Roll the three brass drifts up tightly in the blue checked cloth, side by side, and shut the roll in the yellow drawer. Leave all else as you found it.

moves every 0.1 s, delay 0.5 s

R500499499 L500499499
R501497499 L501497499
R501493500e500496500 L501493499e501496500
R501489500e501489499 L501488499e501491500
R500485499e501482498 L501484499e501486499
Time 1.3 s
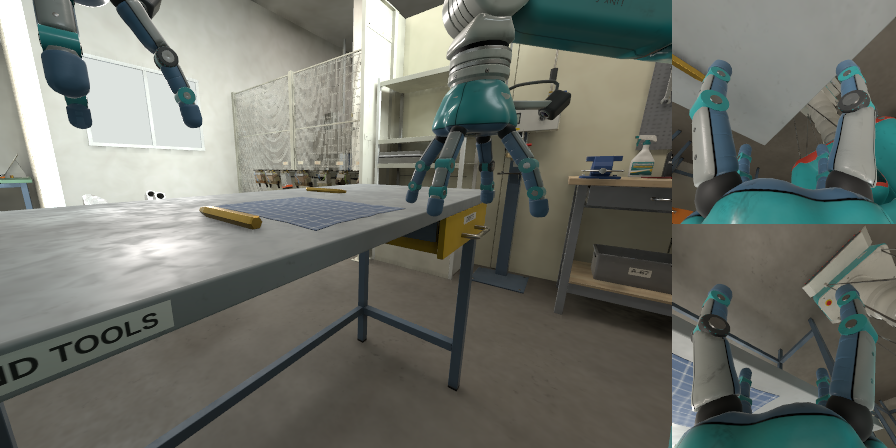C512 R541511329501600500426501432126t500427623i572500623m500572623r428500623e612467325 L456489298500600500574500568126t500573623i573500623m500427623r427500623e417447238 E458512

R500481499e501477498 L501481499e502483499
R501477499e501474497 L500478500e503480499
R500473499e501472497 L500473500e503478498
R500474499e500473497 L501474499e503479498
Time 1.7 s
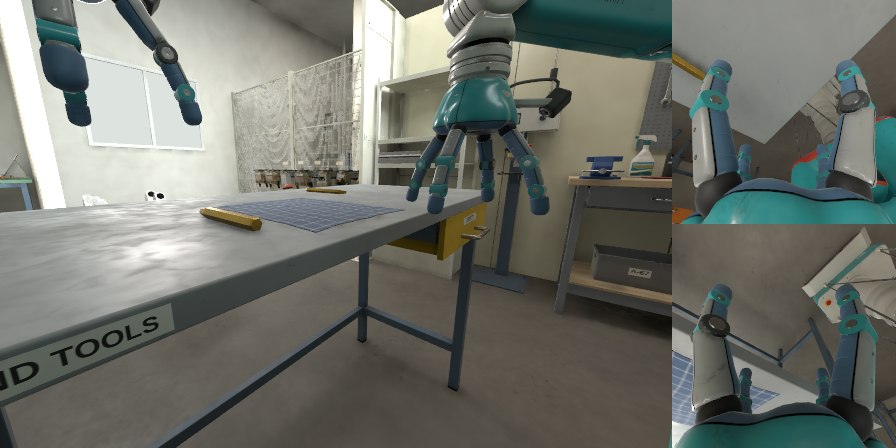C512 R541511329501600500426501432126t500427623i572500623m500572623r428500623e611468325 L456488298500600500574500568126t500573623i573500623m500427623r427500623e417447238 E458512

R500479500e501476497 L501480499e502482499
R501482500e501478497 L500483500e501484499
R500482500e501478498 L500482500e501484499
R500482499e501477498 L500481499e501483499
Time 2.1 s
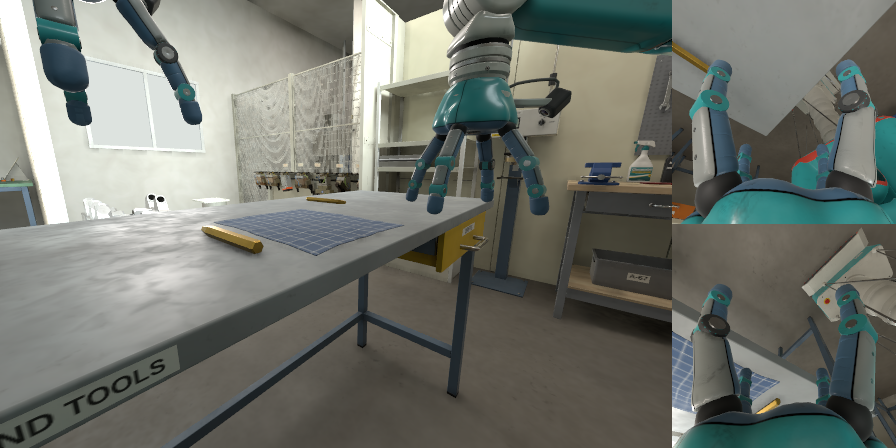C512 R541510329501600500426501432126t500427623i572500623m500572623r428500623e612466324 L456488298500600500574500568126t500573623i573500623m500427623r427500623e418448238 E458512

R501480499e501475497 L500479499e501481499
R501480499e501474497 L501480499e501481499
R500479500e500473497 L501479500e501481499
R500479500e500472497 L500479500e501481499
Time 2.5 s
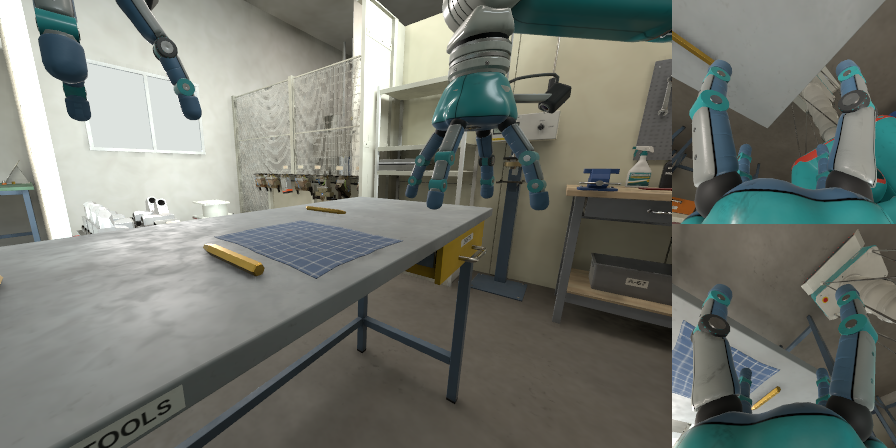C512 R540509329501600500426501432126t500427623i572500623m500572623r428500623e612463323 L456487298500600500574500568126t500573623i573500623m500427623r427500623e419448237 E458512

R500478499e500471496 L500479499e501480499
R500479499e500471496 L501479499e501481499
R500480499e500470495 L501480499e501481500
R500481499e499465493 L500481500e500482500
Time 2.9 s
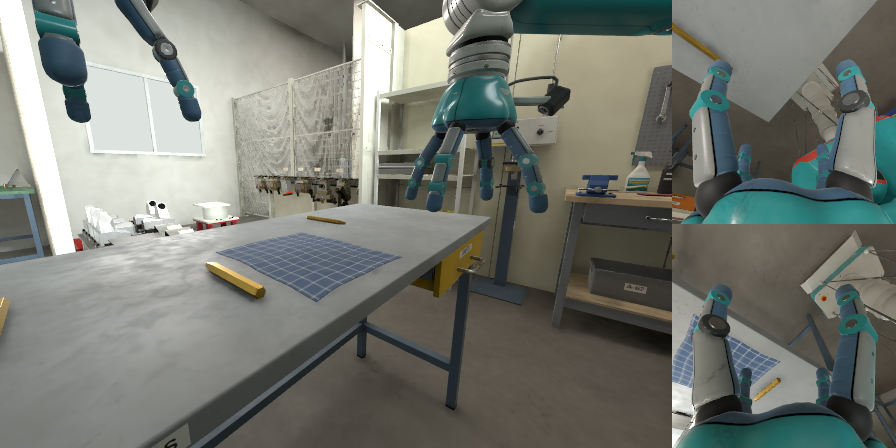C512 R540510329501600500426501432126t500427623i572500623m500572623r428500623e612461322 L456487298500600500574500568126t500573623i573500623m500427623r427500623e420448237 E458512

R500478500e497454488 L500478500e501480500
R500479500e496457489 L500478499e501480500
R500480499e497468494 L501480499e500482499
R500480500e499473496 L501481500e500482500
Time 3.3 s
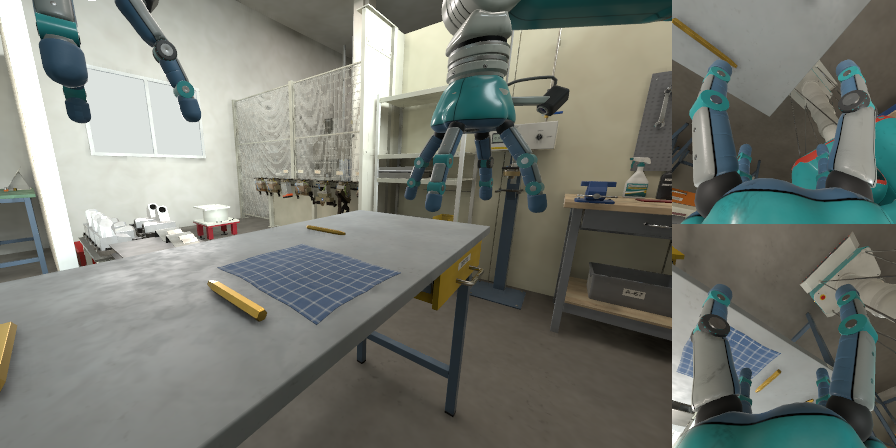C512 R540510329501600500426501432126t500427623i572500623m500572623r428500623e611457320 L456487298500600500574500568126t500573623i573500623m500427623r427500623e420449237 E458512

R500479500e499473496 L500479500e500480500
R500479499e499474497 L500479499e500481500
R501479499e498474497 L500479499e500481500
R501479500e498474497 L501480500e500481500
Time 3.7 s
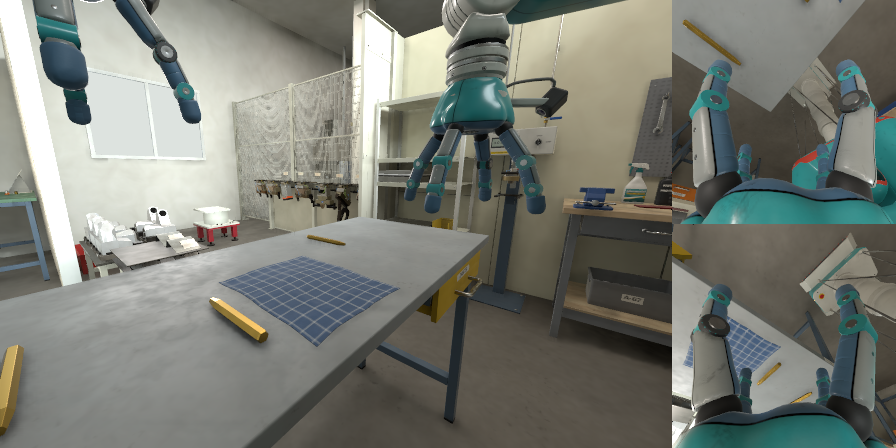C512 R540510329501600500426501432126t500427623i572500623m500572623r428500623e610448316 L455488298500600500574500568126t500573623i573500623m500427623r427500623e421449237 E458512

R500480500e498473497 L501481500e500481500
R500484499e497474498 L500483499e499483500
R500488499e497478498 L500487499e498487500
R501492499e498485498 L500492499e499492500
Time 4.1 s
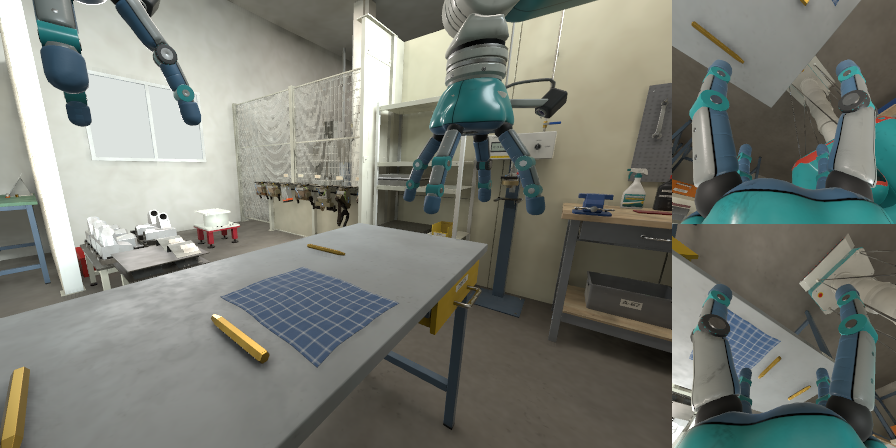C512 R540511329501600500426501432126t500427623i572500623m500572623r428500623e609445315 L456488299500600500574500568126t500573623i573500623m500427623r427500623e421449237 E458512

Re499493498
R500498500
hold
hold
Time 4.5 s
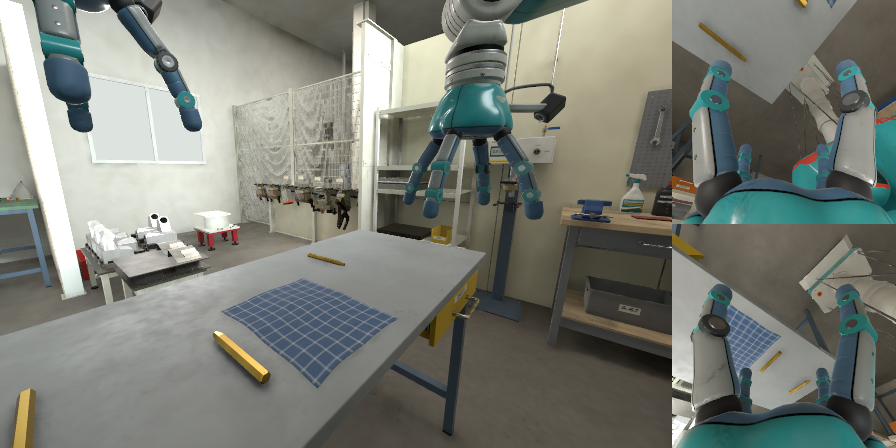C512 R540512329501600499426501432126t500427623i572500623m500572623r428500623e608442313 L455490299500600500574500568126t500573623i573500623m500427623r427500623e421450237 E458512

hold
E502504
L501498500 E510524
E523555
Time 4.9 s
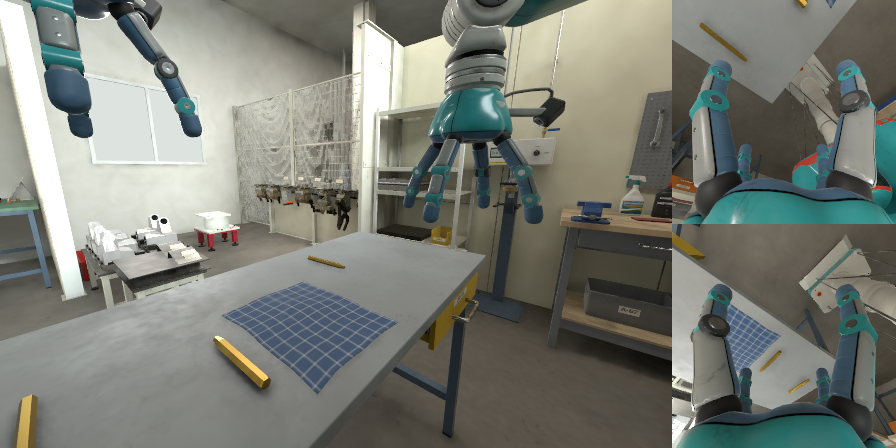C512 R540513330501600499426501432126t500427623i572500623m500572623r428500623e607440313 L455490299500600500574500568126t500573623i573500623m500427623r427500623e420450237 E458512

E536586
E543603
E542599
E532575
hold
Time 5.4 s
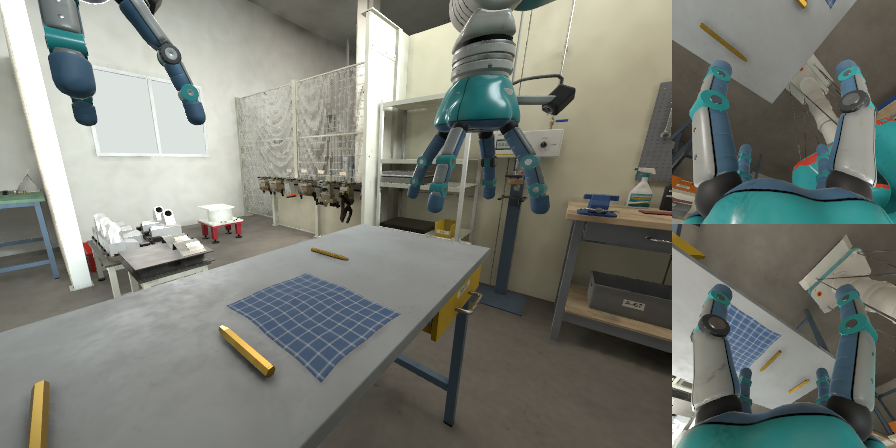C515 R542511329501600499425501434126t500427623i572500623m500572623r428500623e609439310 L457489300500600500575500566126t500573623i573500623m500427623r427500623e421448238 E459515

hold
hold
hold
hold
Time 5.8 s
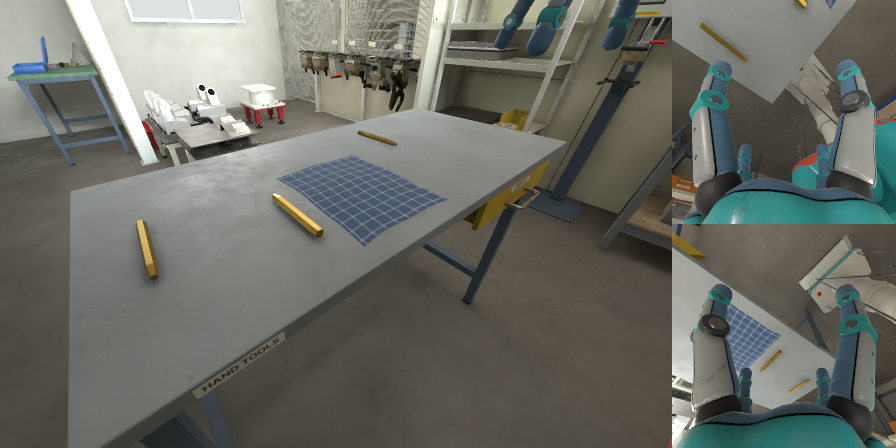C539 R560502322501600499414501449126t500427623i572500623m500572623r428500623e622429292 L471479308500600500586500552126t500573623i573500623m500427623r427500623e424439254 E469539

hold
hold
B500500499
B501500494
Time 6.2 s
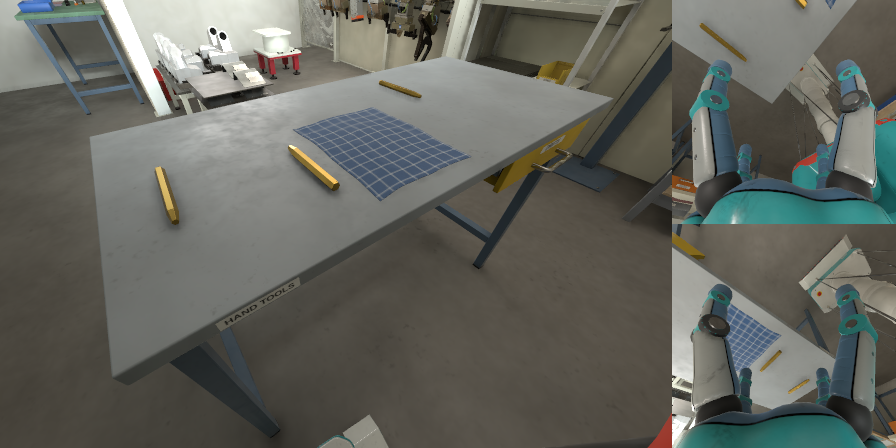C545 R564499320501600499412501453126t500427623i572500623m500572623r428500623e625427287 L474477311500600500588500548126t500573623i573500623m500427623r427500623e425436259 E472545

B502500485
B502500475
R502498498 B503499468
L502498498 B504498461
B504497455
B505496449
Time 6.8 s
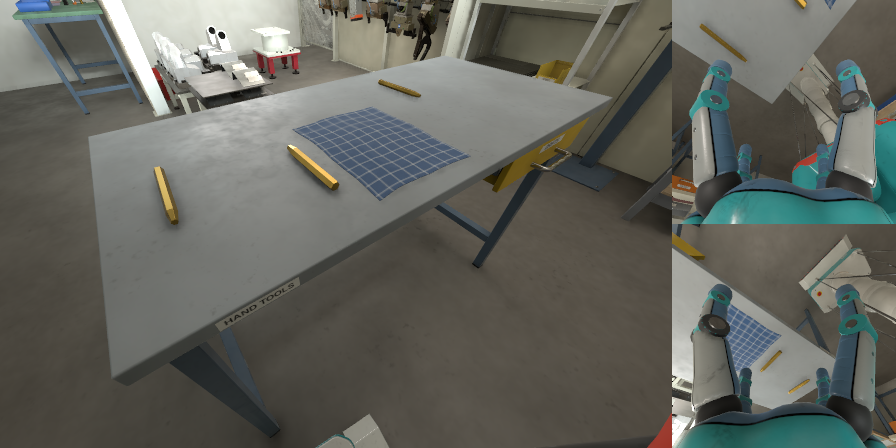C545 R564499320501600499412501453126t500427623i572500623m500572623r428500623e625427288 L474477311500600500588500548126t500573623i573500623m500427623r427500623e425436258 E472545

R501499499 B506494444
B507492442
L501499500 B507490439
B508488435
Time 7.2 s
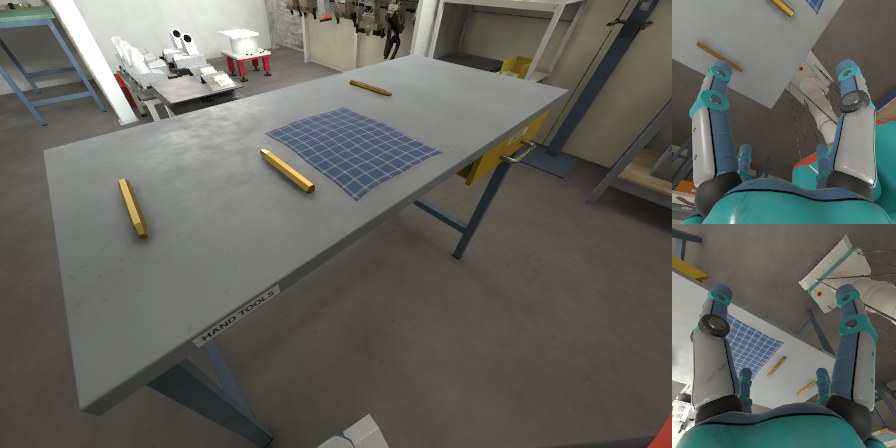C545 R564499320501600499412501452126t500427623i572500623m500572623r428500623e624427289 L475477311500600500588500548126t500573623i573500623m500427623r427500623e425437258 E472545

B509486432
B510483433
B511481432
R501499500 B512479433
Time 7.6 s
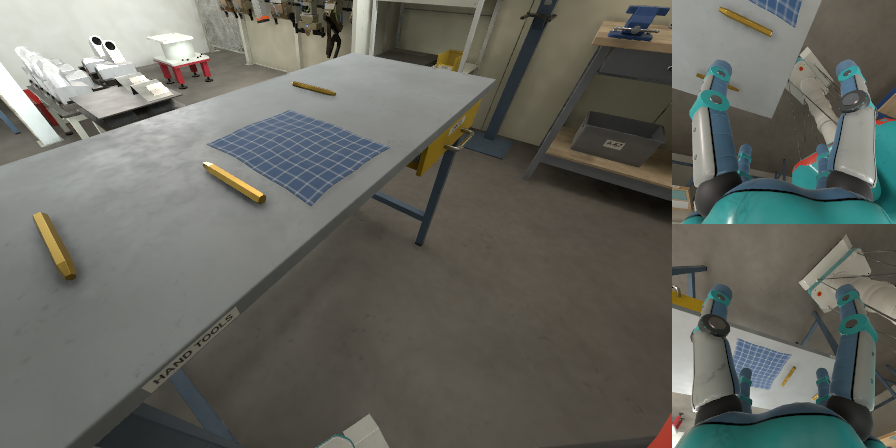C545 R564499320501600499412500452126t500427623i572500623m500572623r428500623e624427290 L475477311500600500588500548126t500573623i573500623m500427623r427500623e425436257 E472545

B516479425
B515478429
B513478434
L500498498 B511475441
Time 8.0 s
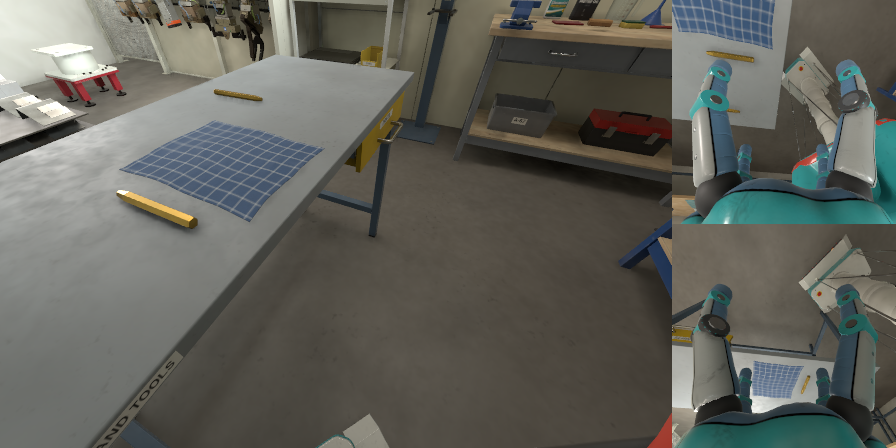C545 R564499320501600499412501452126t500427623i572500623m500572623r428500623e624427290 L475477311500600500588500548126t500573623i573500623m500427623r427500623e425436257 E472545

B509472449
B508470453
B508468454
R500499500 B507467459
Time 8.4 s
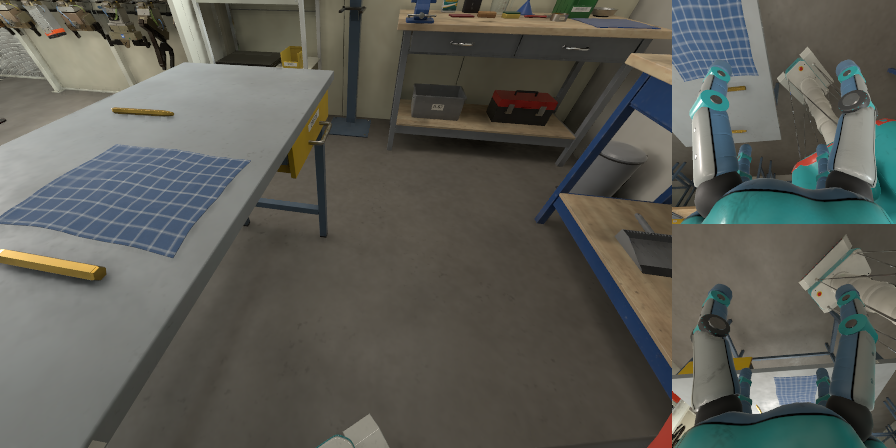C545 R564500320501600499412500453126t500427623i572500623m500572623r428500623e624427290 L475477311500600500588500548126t500573623i573500623m500427623r427500623e425436255 E472545

B505465467
B504463474
B503461480
B502460486
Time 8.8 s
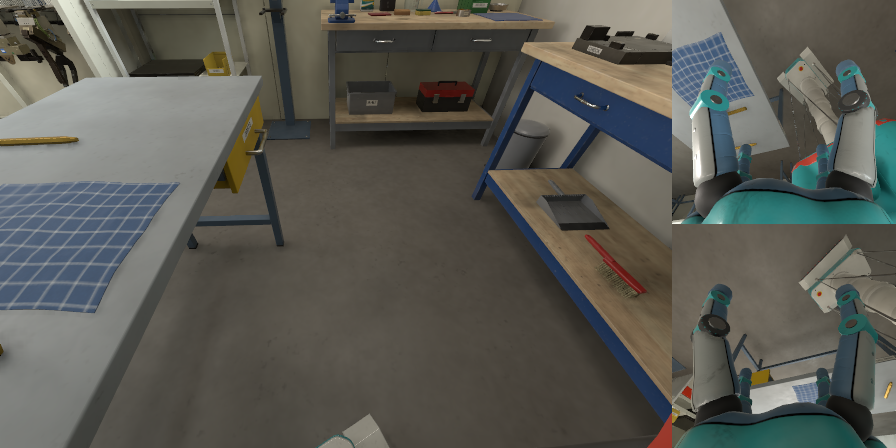C545 R564499320501600499412500453126t500427623i572500623m500572623r428500623e624427289 L475477311500600500588500548126t500573623i573500623m500427623r427500623e425436256 E472545

R500499500 B501459494
B499458502
L499498499 B498457508
R500498498 B499457506
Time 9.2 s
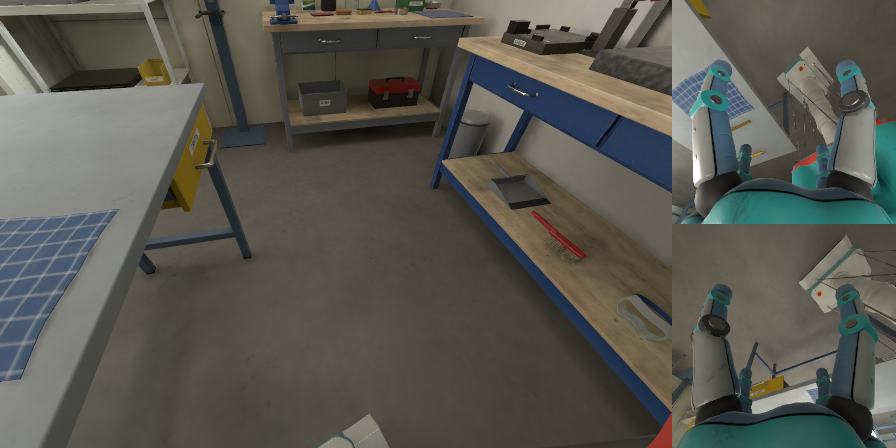C545 R564499320501600499412500452126t500427623i572500623m500572623r428500623e625427289 L475477311500600500588500548126t500573623i573500623m500427623r427500623e425436258 E472545

B505457505
B515457513
B526458519
B536459521
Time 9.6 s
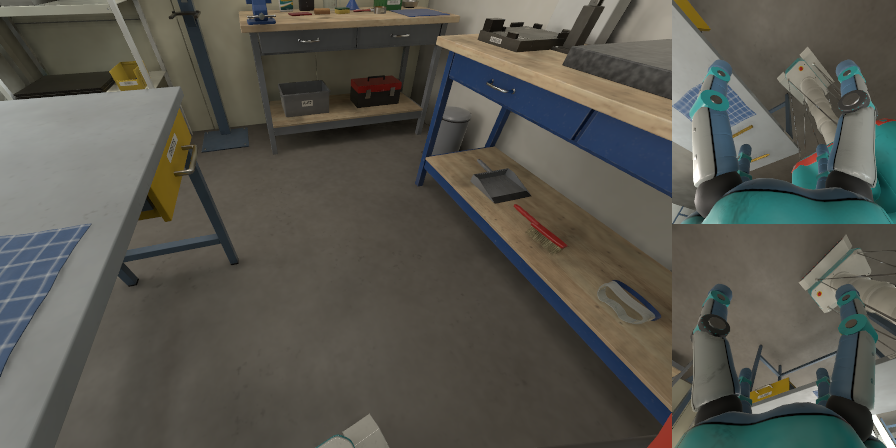C545 R564499320501600499412500453126t500427623i572500623m500572623r428500623e626427286 L475477311500600500588500548126t500573623i573500623m500427623r427500623e426436259 E472545

B544460522
B551461522
B557462522
B560463523
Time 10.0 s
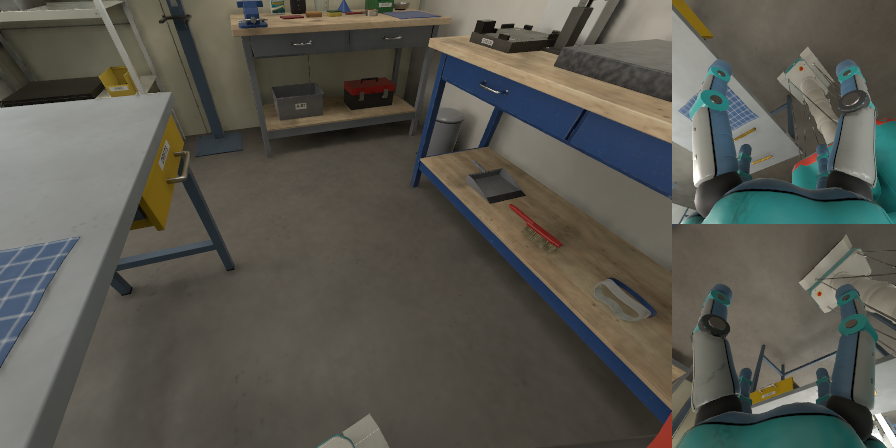C545 R564499320501600500412500452126t500427623i572500623m500572623r428500623e625427287 L475476311500600501588500548126t500573623i573500623m500427623r427500623e426437258 E472545

L499500501 B561464523
B561465523
B558466523
B553467524
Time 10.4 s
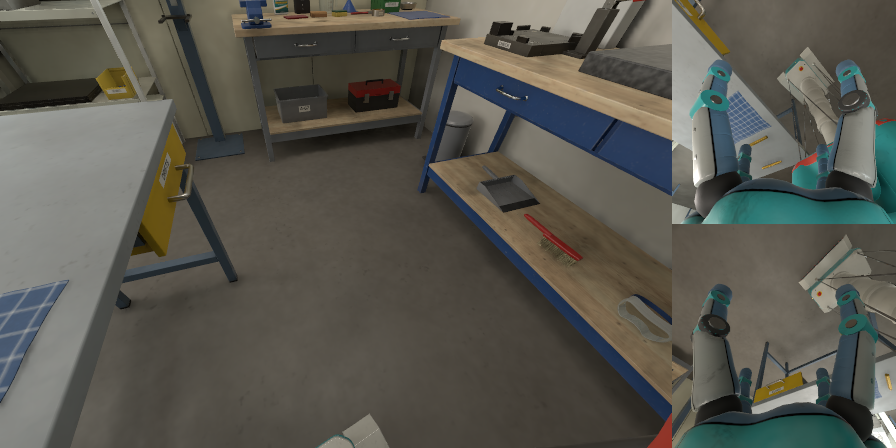C545 R564499320501600499412500452126t500427623i572500623m500572623r428500623e627427285 L475477311500600501588500548126t500573623i573500623m500427623r427500623e427436256 E472545

B547468524
B539469524
L501498497 B529469524
R501498497 B518469524
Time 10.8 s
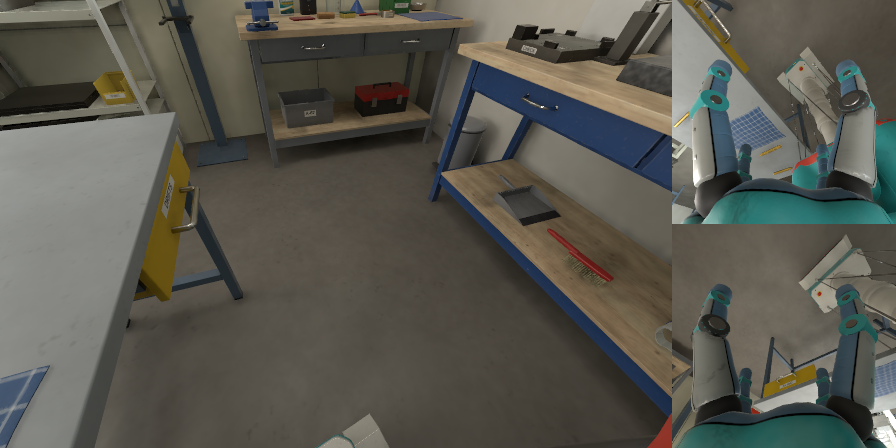C545 R564499320501600499412501453126t500427623i572500623m500572623r428500623e627427284 L475477311500600500588500548126t500573623i573500623m500427623r427500623e427436256 E472545

B508469525
B500469527
B497470530
B497472520
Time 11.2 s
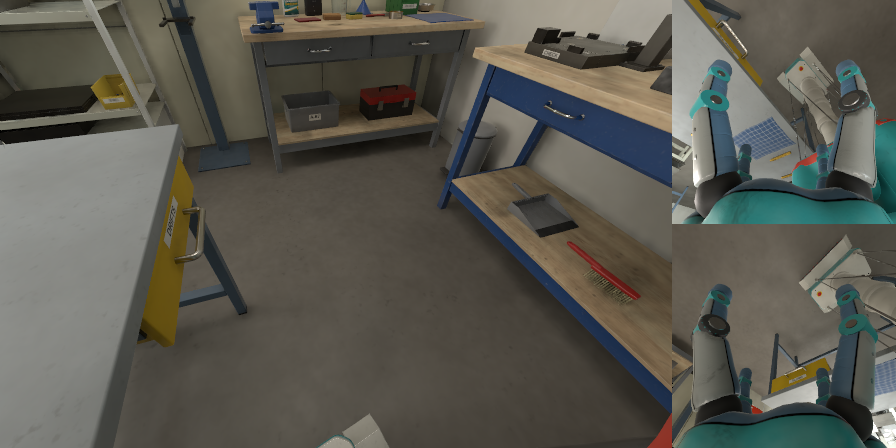C545 R564499320501600499412501453126t500427623i572500623m500572623r428500623e627427285 L475477311500600500588500548126t500573623i573500623m500427623r427500623e427436257 E472545

B498473526
B499473538
B499474546
R499499500 L498499500 B500475555
